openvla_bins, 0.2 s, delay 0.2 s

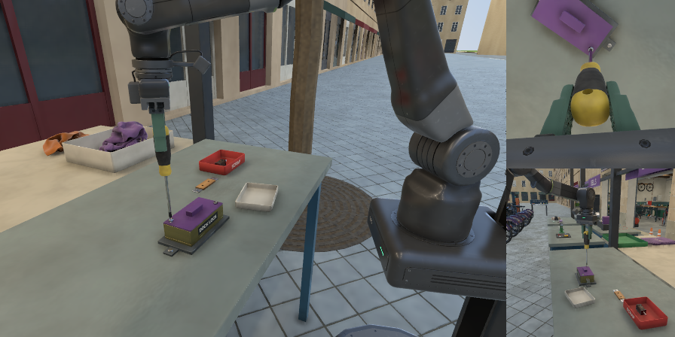R -180 -52 578, -2 93 38, 26 37 -89, 32. Base. Camera 404, 0 -93 -38

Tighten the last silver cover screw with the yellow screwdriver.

129 128 128 128 46 94 0 128 128 128
